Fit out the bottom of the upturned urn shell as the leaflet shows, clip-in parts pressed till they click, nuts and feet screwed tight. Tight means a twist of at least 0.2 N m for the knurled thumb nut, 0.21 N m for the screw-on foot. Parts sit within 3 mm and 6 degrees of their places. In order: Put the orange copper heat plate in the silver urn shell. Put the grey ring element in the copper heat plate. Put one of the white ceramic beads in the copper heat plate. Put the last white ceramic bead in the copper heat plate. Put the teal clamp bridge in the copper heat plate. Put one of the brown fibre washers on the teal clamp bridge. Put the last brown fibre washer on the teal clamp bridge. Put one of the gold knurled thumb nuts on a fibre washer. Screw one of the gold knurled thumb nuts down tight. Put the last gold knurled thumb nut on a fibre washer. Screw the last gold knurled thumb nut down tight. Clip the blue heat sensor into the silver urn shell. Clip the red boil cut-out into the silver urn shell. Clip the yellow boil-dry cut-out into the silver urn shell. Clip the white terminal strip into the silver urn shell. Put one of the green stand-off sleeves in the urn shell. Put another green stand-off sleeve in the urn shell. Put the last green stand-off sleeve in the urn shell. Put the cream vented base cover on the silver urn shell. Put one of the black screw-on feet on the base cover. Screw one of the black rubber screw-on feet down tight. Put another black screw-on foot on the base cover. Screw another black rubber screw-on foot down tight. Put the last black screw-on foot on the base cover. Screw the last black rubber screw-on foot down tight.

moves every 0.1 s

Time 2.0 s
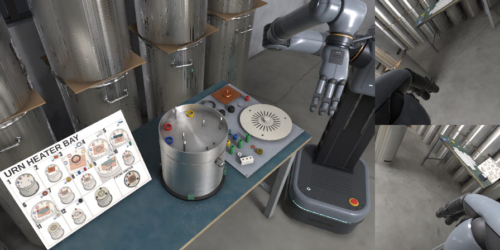C545 R602642410500600500467500406096t517487622i529606624m506607625r482607621e583646506 L703647373500600500533499594096t517513622i529394623m506393625r482393621e778657407

B519502576
B518502572
B517502568
B516501563
L499500501 B515501558
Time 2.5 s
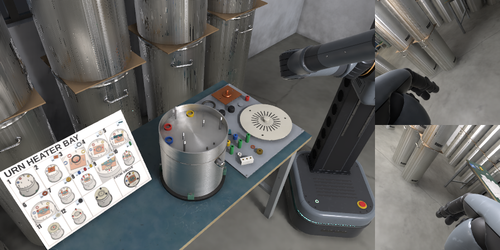C545 R632642376500600500493500400096t517487622i529606623m506607625r482607621e588646461 L739647366500600501507499600096t517513622i529394623m506393625r482393621e803657419

B513501553
R499500501 B511501547
B509501540
L499499501 B508501533
B506501525
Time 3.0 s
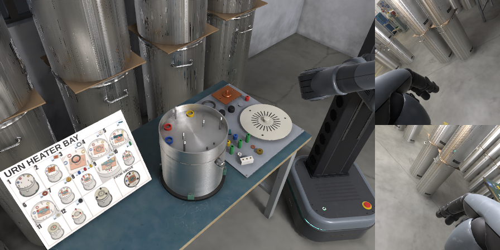C545 R653642360500600500509500400096t517487622i529606623m506607625r482607621e598646435 L761647367500600500491500600096t517513622i529394623m506393625r482393621e816657430

R499500501 B504501517
R498500501 L498500500 B502501509
B502501502
L499499501 B505501494
B511501486
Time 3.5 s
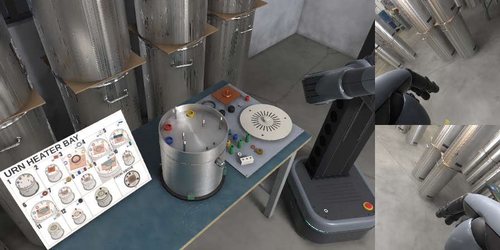C545 R655642357500600499511499401096t517487622i529606623m506607625r482607621e599646430 L763647366500600500490500599096t517513622i529394623m506393625r482393621e818657431

B518500477
R499501498 B524500468
R498501498 L498501497 B530499461
B536499453
B541498446
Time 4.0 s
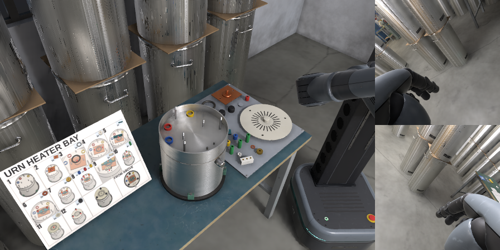C545 R640642348500600499499499400096t517487622i529606623m506607625r482607621e594645428 L748647345500600500502500600096t517513622i529394623m506393625r482393621e811657406

R499501499 B545497441
B550497436
B554496433
B559495429
R498501500 L498500499 B562495426
